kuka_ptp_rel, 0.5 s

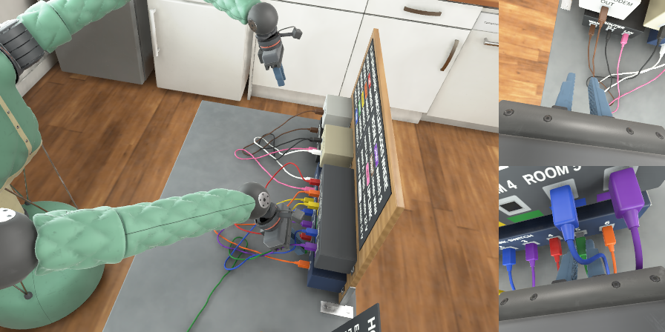R joints 107 24 -123 82 -114 45 -107, 1040 -84 53, 67 4 -74, 5 -100 0, 14. L joints 118 56 -112 95 90 -72 42, 887 416 214, 39 2 -92, 6 -100 0, 22. Torso joints 451. Camera 960 -644 902, -9 68 -72, 97 22 8

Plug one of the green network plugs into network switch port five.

R: PTP_REL {A1 -0.71, A2 -0.91, A3 0.11, A4 -2.49, A5 1.31, A6 -0.67, A7 -1.80}
R: GRIP(0.0)
L: PTP_REL {A1 -0.15, A2 -0.11, A3 -0.03, A4 -0.20, A5 0.03, A6 0.09, A7 -0.09}
